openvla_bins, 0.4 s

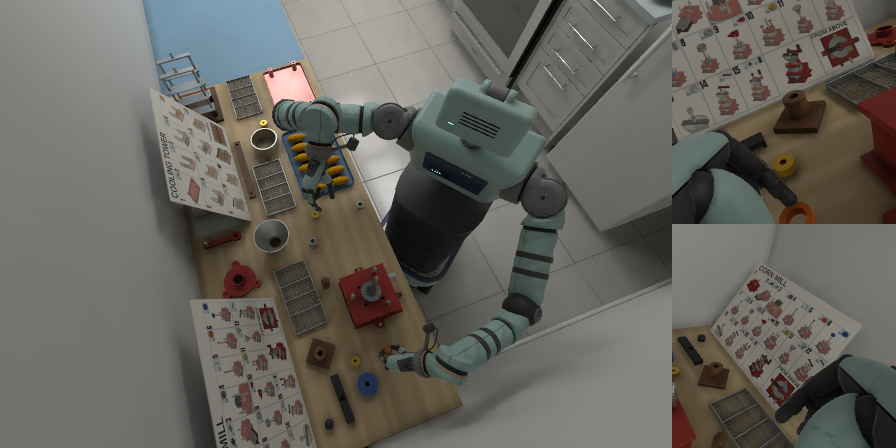R -27 -55 839, 34 63 69, -67 68 -29, 21, tips 12 16 105, 12 63 106, 5 36 62. L 142 347 926, -16 0 99, 91 -39 15, 11, tips 13 -22 104, 13 -54 105, 6 -37 57. Base. Camera 1047, -3 -39 -92

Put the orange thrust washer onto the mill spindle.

128 128 128 128 128 128 67 128 128 128 128 128 128 128 128 128 121 74 83 127 111 87 0 128 128 128 128 128 128 128 128 128 128 128 128
